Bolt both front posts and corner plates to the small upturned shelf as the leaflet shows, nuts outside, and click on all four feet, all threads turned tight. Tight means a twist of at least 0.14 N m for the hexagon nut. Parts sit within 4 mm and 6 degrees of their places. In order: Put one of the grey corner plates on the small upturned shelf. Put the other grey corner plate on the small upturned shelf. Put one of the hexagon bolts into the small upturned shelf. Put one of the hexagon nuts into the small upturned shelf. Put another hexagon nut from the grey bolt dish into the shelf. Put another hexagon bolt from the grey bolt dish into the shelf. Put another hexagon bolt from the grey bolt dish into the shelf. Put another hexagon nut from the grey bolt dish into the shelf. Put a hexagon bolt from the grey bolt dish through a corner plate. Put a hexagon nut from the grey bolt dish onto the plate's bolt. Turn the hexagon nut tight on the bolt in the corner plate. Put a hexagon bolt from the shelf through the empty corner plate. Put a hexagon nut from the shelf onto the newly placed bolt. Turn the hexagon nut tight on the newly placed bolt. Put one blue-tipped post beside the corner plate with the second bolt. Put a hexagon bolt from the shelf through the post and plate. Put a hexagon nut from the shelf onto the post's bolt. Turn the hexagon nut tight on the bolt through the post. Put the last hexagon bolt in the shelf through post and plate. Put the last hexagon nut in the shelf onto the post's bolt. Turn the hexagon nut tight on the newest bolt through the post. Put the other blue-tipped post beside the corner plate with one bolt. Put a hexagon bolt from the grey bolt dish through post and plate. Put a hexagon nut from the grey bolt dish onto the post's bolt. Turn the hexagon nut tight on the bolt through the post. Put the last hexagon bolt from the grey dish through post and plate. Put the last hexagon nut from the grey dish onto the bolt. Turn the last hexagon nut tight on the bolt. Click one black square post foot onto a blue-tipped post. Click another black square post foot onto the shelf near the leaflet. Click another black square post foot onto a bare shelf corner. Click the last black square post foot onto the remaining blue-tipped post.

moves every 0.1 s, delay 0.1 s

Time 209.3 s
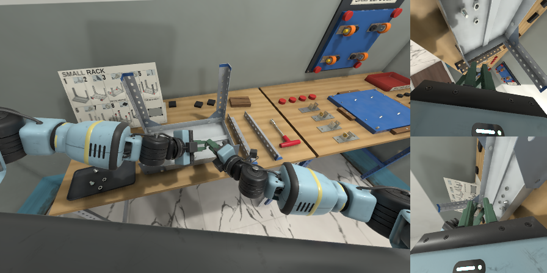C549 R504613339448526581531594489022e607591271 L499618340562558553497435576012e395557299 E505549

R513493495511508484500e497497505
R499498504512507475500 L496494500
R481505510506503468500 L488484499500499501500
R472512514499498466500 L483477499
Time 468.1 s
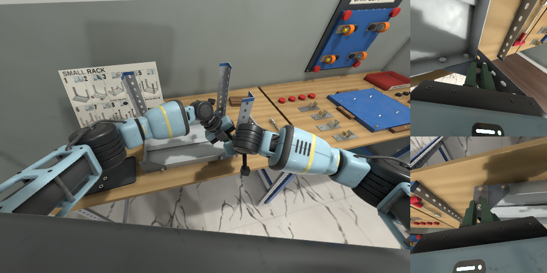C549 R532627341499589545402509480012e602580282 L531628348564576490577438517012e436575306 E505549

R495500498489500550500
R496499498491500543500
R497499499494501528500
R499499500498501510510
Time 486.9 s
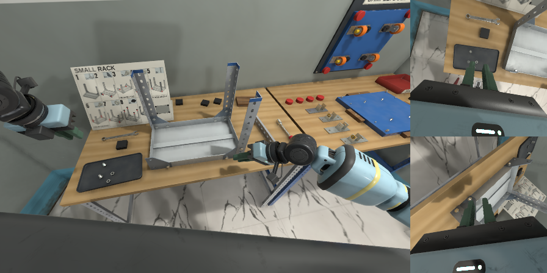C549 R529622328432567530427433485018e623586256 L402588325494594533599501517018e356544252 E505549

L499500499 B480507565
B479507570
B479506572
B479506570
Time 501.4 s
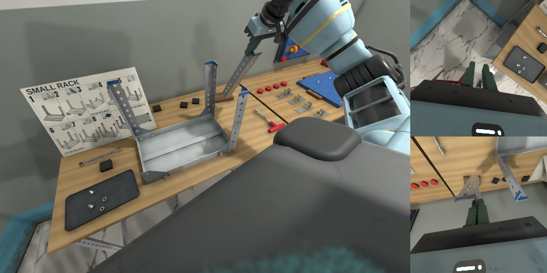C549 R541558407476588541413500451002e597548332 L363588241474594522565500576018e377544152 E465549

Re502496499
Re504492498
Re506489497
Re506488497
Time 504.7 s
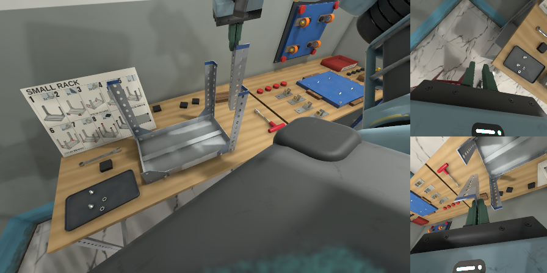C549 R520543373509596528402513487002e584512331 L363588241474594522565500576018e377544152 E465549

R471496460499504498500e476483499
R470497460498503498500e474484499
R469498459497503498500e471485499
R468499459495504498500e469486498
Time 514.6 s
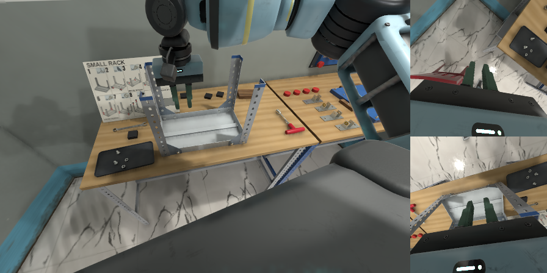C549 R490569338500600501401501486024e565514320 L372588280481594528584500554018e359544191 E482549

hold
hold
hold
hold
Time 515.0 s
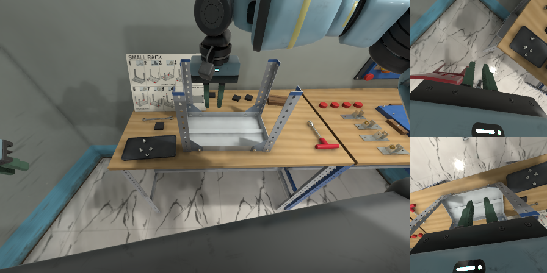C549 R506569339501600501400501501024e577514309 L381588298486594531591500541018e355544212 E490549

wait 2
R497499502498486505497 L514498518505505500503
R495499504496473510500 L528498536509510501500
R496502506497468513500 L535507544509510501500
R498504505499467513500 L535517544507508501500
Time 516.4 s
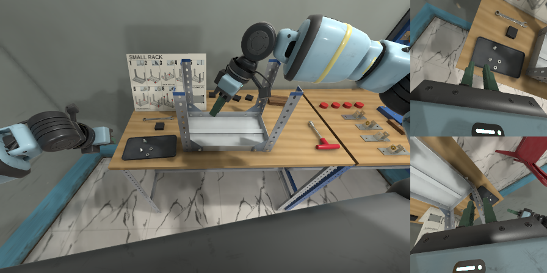C549 R507579342456590501461482410021e600537307 L414611339493583555599497516021e366555252 E490549

R511523505528482509500e533520480 L522536527506505501500
R512524505529483508500e530518479 L517533522506504502500
R511523505530485506500 L512531517505504502500
R511523504529488505500 L509528513505504502500
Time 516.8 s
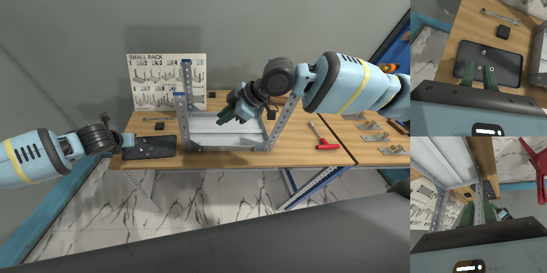C549 R512589344441578522488519402021e614546299 L423626351496578562600499508021e375564263 E490549

R510520504527490503500 L505515508
R510519505525492502500 L501505502501501500500
R510517505524493502500
R509517504522493501500
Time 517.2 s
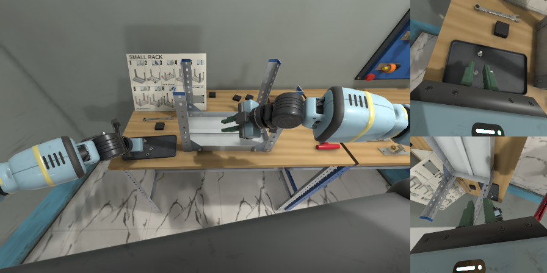C549 R516598346432561541501556417021e623554291 L426634355497575566600500504021e378568265 E490549

R506510502514496500500
R502503501
R500500501501500500500
hold
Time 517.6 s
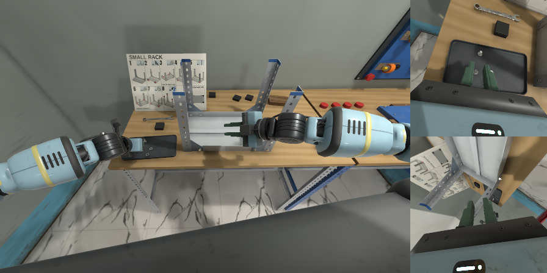C549 R519603347429551548505572431021e626559287 L426634355498576565600500504021e378568265 E490549

hold
R500500500 L500509500500498500500
L499517500500497500500
L499518499500498500500
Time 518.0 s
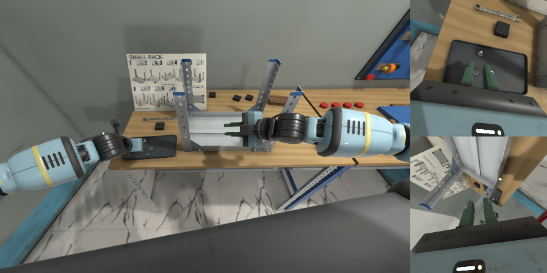C549 R519603347429551548505572431021e626559287 L426635355497575566600500505021e378569265 E490549

L499513500
L501508500
hold
L500500500
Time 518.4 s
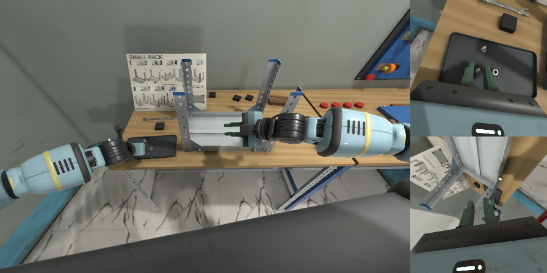C549 R519603347429551548505572431021e626559287 L426641355496575566600500507021e380573265 E490549

L500500499500500500479
hold
L500500500
hold
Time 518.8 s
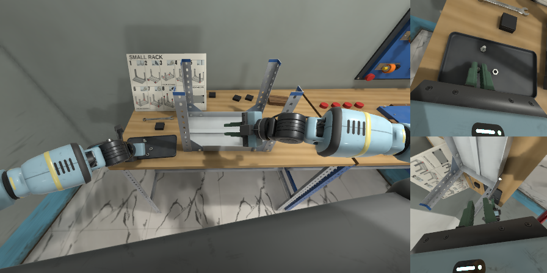C549 R519603347429551548505572431021e626559287 L426641354496575566600500507007e380573265 E490549

hold
hold
R506509494500508498500 L501485498499499501500
R512517489500516496500 L503469494499498502500
R513519487504518497500 L511458484498497504500
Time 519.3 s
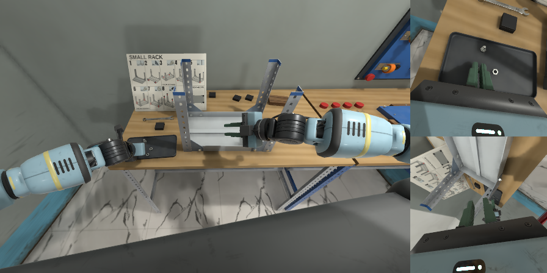C549 R520604346432552551503572431021e626561286 L426639354495576565600500507006e380572265 E490549

R509518488508515498500 L520458475498494504500
R505517491511511500500 L532463472502490497500
R502515495514507501500 L543470472507487488500
R500511498517505502500 L551478475511487481500
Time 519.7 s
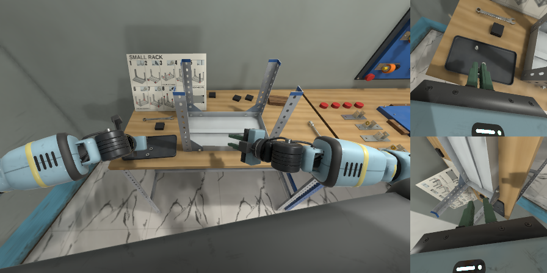C549 R523612342446548569490578438021e626573281 L434622345488576564599502516006e379566267 E490549

R498508500518503503500 L556484479513488477500
R497506503518502504500 L560490485512489475500
R495503506519501505500e491524489 L562492490512491473500e529530510
R495501508519500506500e490522491 L563495497511493472500
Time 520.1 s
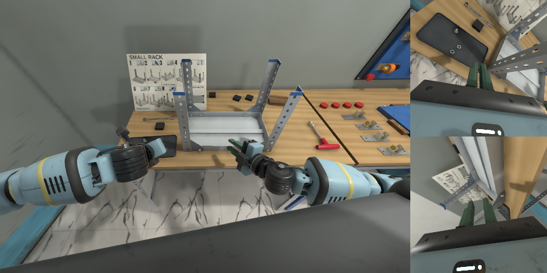C549 R523616342449527582483590460021e624585275 L458614336498566575589467531006e386576270 E490549

R494499510519499506500 L563497504511496470500
R494499513519499507500 L562499513510498468500
R493496516519498507500 L560498521510499468500
R493496518518498507500 L554498530508501468500
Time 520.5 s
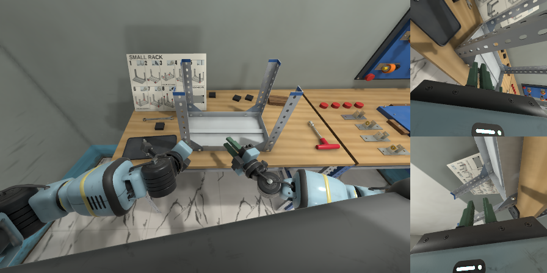C549 R521617346448498585474596486021e618595272 L485613337518549585563428528006e401590272 E490549

R493495519516497508500 L547499537507502471500e534521499
R494496512510498505500 L538500539505503479500e532511505
L529500535504503488500e528503508
L515499521502502494500
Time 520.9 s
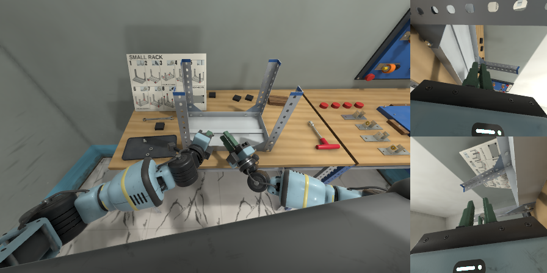C549 R518615353447475581465594506021e611601273 L506612351536530588529406519006e416600272 E490549

L504499508
hold
R500500500
hold
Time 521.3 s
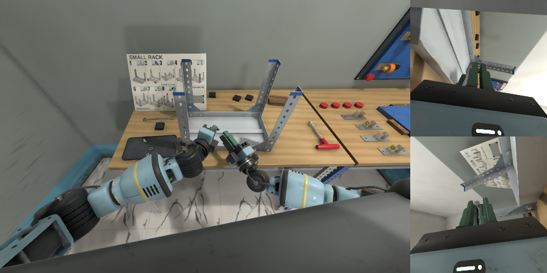C549 R518615353447475581465594506021e611601274 L510612357539526588525405517006e420600273 E490549

hold
R496495505500499500500
R492490509
R491491511
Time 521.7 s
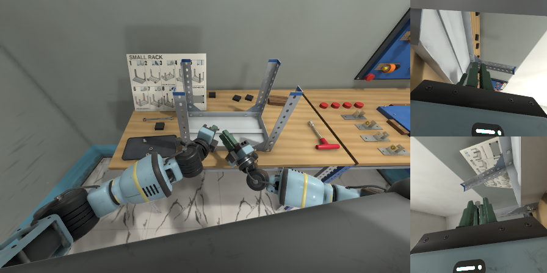C549 R517613355446475580465594506021e610601274 L510612357539526588525405517006e420600273 E490549

R493495510
R497498506500500499500
hold
R500500500
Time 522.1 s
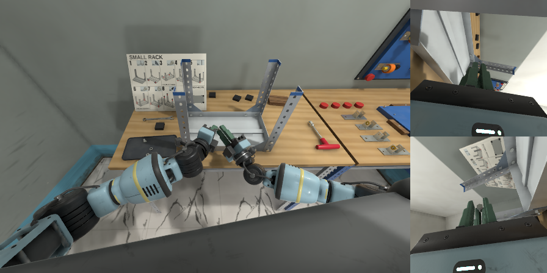C549 R515612358446475580466594506021e608601277 L510612357539526588525405517006e420599273 E490549

hold
R499500500500500500479
hold
hold
hold
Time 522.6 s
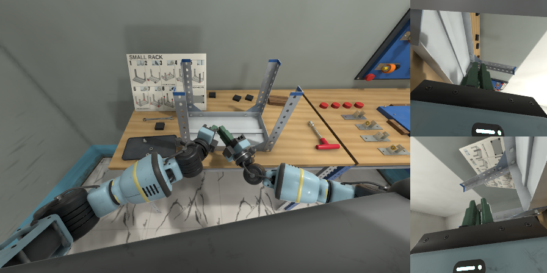C549 R514612358446475580466594506012e608601277 L510612357539526588525405517006e420599273 E490549

hold
hold
hold
L500500500500500500513
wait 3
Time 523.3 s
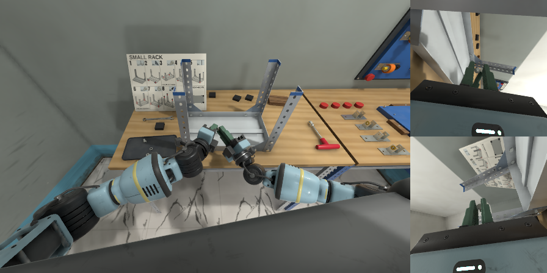C549 R514612358446475580466594506012e608601277 L510612357539526588525405517019e420599273 E490549

L499499498500500500503
L492496490500500501500
L484493481498501503500
L473488471492503512500
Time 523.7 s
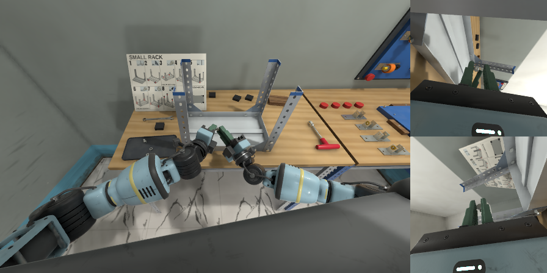C549 R514612358446475580466594506012e608601277 L508611354539527588526405518022e418599273 E490549

R502499499 L464485465487505522500
R512494495 L456486464484508527500
R523489490 L451490466483511528500
R527482487e528480491 L445491472484513526500
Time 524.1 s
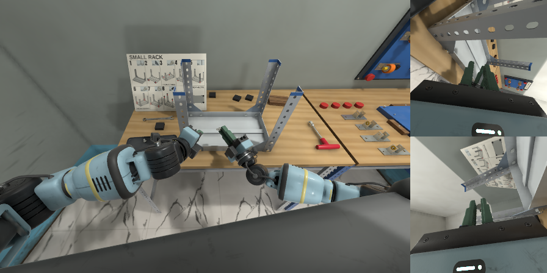C549 R518610356446476580466594506012e610600276 L491605340533554577555422531022e402586276 E490549

R523478487 L441494477485515525500
R513484492 L439498485488517524500
L438503492491519522500
L440509500494520520500
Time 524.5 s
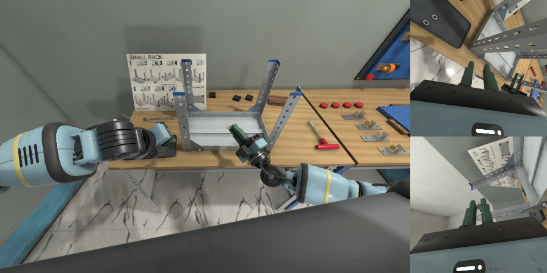C549 R526603352446476580466594506012e620592272 L466604332524578558585454526022e384565272 E490549

L443514507498521518500
L450522516502523517500
L457530523505524516500
L468537530508523515500
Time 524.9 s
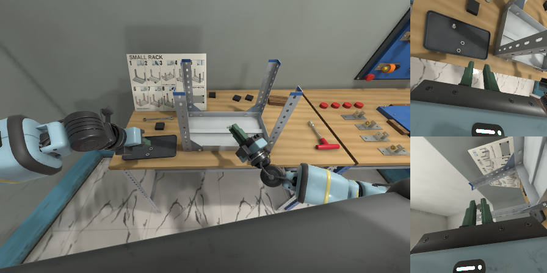C549 R526603352446475580466594506012e620592272 L443611336520584550598478497022e372558262 E490549

L479541533510521513500
L491538530510515509500
L499532526510509505500
L504530524509505502500
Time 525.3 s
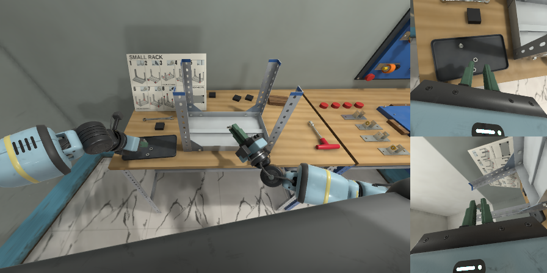C549 R526603352446476580466594506012e620592272 L435627349521581555595496470022e374562262 E490549

L507527522508503500500
L506516514
L503505505
hold
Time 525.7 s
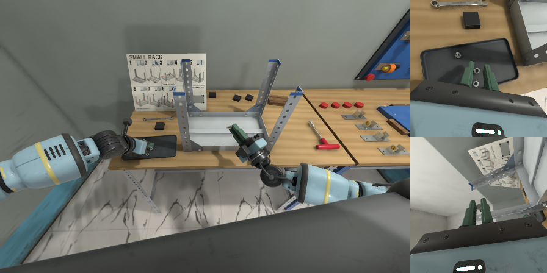C549 R526603352446475580466594506012e620592272 L437636356523576561594500466022e379570265 E490549

L501500499501500500500
hold
hold
L500508500500499500500
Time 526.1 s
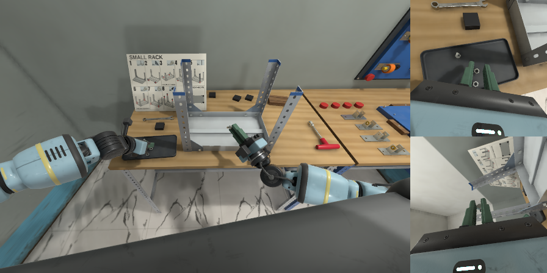C549 R526603352446475580466594506012e620592272 L437636356523575562594500465022e379570265 E490549

L500516500
L501518500
L500513500
L500508500
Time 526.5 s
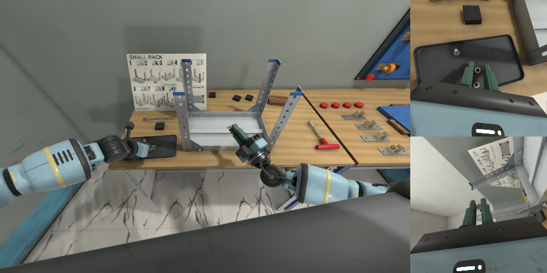C549 R526603352446475580466594506012e620592272 L437642356522575562594500466022e381573266 E490549

hold
L500500500500500500478
hold
hold
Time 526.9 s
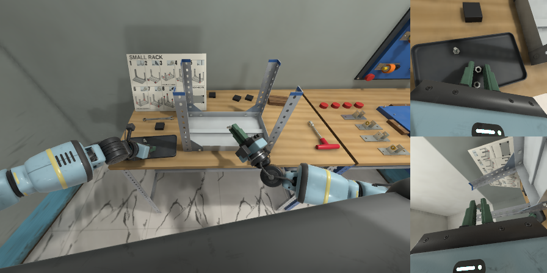C549 R526603352446475580466594506012e620592272 L437643356522575562594500466016e381574266 E490549

hold
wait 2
R495505508498503492500 L500490503497499499500
R490510516495506483500 L499481506493497498500
R487511519494507479500 L500481509487492495500
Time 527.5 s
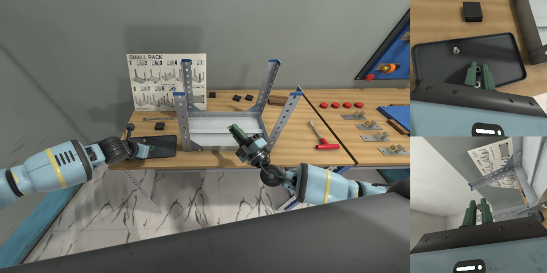C549 R525604353446479582470595505012e620593273 L437642357522576561594499467012e381573266 E490549

R487513519493507479500e488493522 L502488509482487493500
R488514519492508478500e486488528 L505492505482481490500
R488515519490508476500 L506493501484475488500
R488518518487509474500 L506495497485470487500e509497509
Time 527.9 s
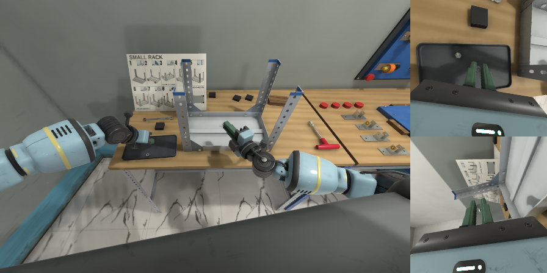C549 R519609362452503588501600497012e614590281 L438635360520586547598484487012e385567273 E490549

R488519519485510472500 L508495495486468487500e508497508
R488522519482510471500 L509496493486467487500
R488524517478509472500 L511496491486465488500
R487524513474506474500 L513496489488464489500
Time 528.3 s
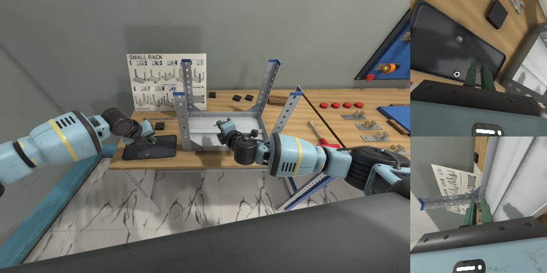C549 R514617370473537589538589474012e601584296 L441633358518591537587468537012e388566276 E490549

R486524509470503478500 L515497487489464489500
R484523504468497485500 L515497487491464489500
R481521500468490493500 L515497487492465490500e503502502
R480517496470483501500 L516498486493466491500e503502502
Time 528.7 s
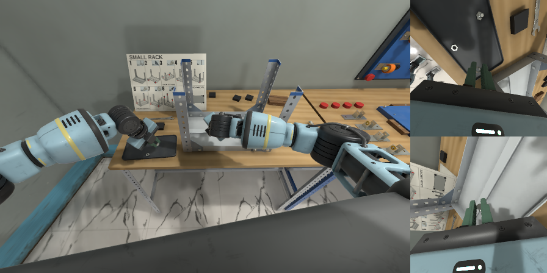C549 R508627374494575566561555443012e582576308 L447632353515594531549466580012e391568277 E490549

R480512493473478506500 L517498486495467492500
R481507491478476510500 L518499486497467492500
R480503490482475512500 L518500486498467492500
R482501490486475512500 L519501487500467491500
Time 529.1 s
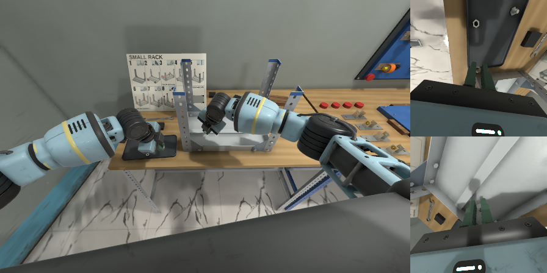C549 R499632372475593528576536446012e575574311 L454631347511594531500468595012e392570277 E490549

R482500490489476512500 L519501488502468491500
R483499491493477513500 L519502489504468490500
R482496492496478515500 L520502490506468489500
R481495492499480516500 L521504492508468487500
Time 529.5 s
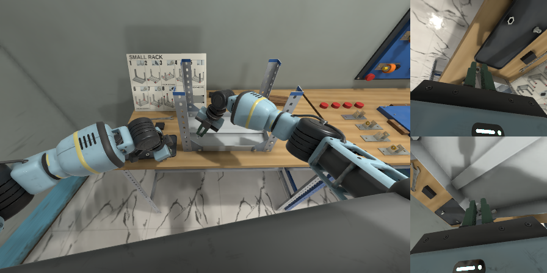C549 R492632368454589500584544468012e568576311 L462631341507592539453469582012e395576276 E490549

R479494492500481517500 L521505494510468486500e514524494
R478492492501481518500 L520506497512469485500e515526493
R479491492501482517500 L518506501513472484500
R488496495500489510500 L516508503512475484500
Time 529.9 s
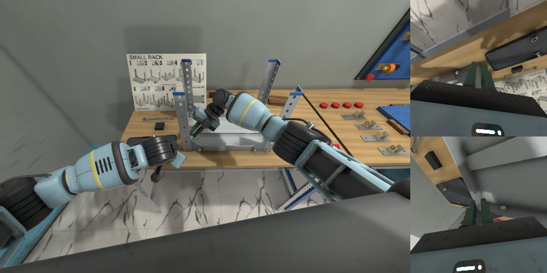C549 R483629365435574483576564492012e559578310 L471633339503584555416473547012e401587274 E490549

R495497499 L515506506513477483500
R500500500501499500500 L514507509513479483500
L512507510513482484500
R501500500500500500500 L507505507508489489500
